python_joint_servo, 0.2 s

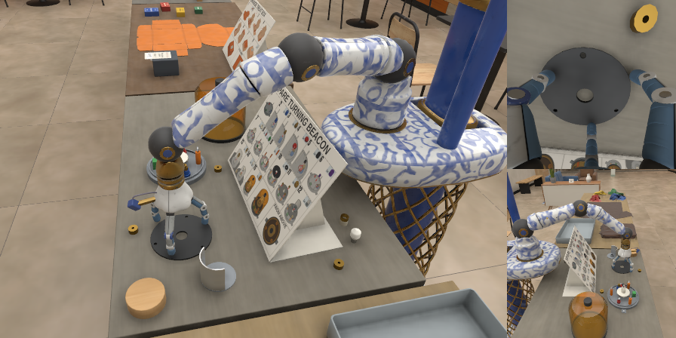R joints -26 72 -24 59 28 55 107, 641 153 21, -1 0 -100, -28 -96 0, 121, tips 0 -68 147, 59 34 147, -60 35 147. Torso joints 582. Base. Camera 635 848 722, -20 -77 -60, -97 23 4
arm.servo_j([-0.453, 1.252, -0.411, 1.035, 0.489, 0.952, 1.866])
arm.gripper.move(0.121)
arm.move_thumb(0.000, -0.068, 0.147)
arm.move_index(0.059, 0.034, 0.147)
arm.move_middle(-0.060, 0.035, 0.147)
torso.move(0.582)
base.move(0.000, 0.000, 0.000)

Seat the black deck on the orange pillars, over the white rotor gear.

arm.servo_j([-0.455, 1.238, -0.414, 1.042, 0.487, 0.959, 1.867])
arm.move_index(0.060, 0.035, 0.147)
